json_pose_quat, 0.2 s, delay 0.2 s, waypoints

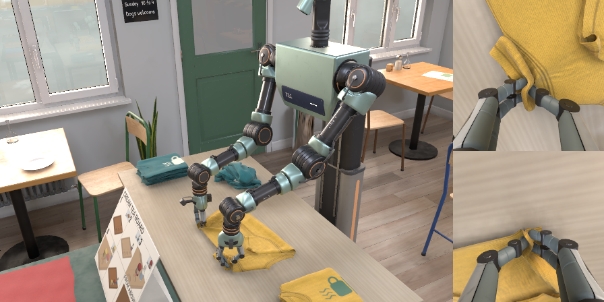R 502 -167 16, 2 0 -100, -27 -96 0, 0, tips 0 -7 143, 12 7 145, -12 7 144. L 539 101 17, 2 -8 -100, -85 53 -7, 0, tips 0 7 143, 12 -8 145, -12 -8 145. Base. Camera 1162 1114 1035, -48 -77 -43, -84 54 -4
{"right": {"position": [0.502, -0.167, 0.016], "rotation": [0.000, 0.991, -0.137, 0.009], "gripper": 0.000, "thumb": [0.000, -0.007, 0.143], "index": [0.012, 0.007, 0.145], "middle": [-0.012, 0.007, 0.144]}, "left": {"position": [0.539, 0.101, 0.017], "rotation": [0.010, 0.485, -0.873, 0.043], "gripper": 0.000, "thumb": [0.000, 0.007, 0.143], "index": [0.012, -0.008, 0.145], "middle": [-0.012, -0.008, 0.145]}, "base": [0.000, 0.000, 0.000]}

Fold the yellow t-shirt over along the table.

{"right": {"position": [0.495, -0.167, 0.028], "rotation": [-0.045, 0.987, -0.142, 0.067], "thumb": [0.000, 0.011, 0.133], "index": [0.012, -0.006, 0.138], "middle": [-0.012, -0.007, 0.138]}, "left": {"position": [0.527, 0.103, 0.032], "rotation": [-0.006, 0.486, -0.863, 0.140], "gripper": 0.001, "thumb": [0.000, -0.011, 0.133], "index": [0.012, 0.006, 0.139], "middle": [-0.012, 0.007, 0.138]}, "base": [0.000, -0.001, -0.001]}
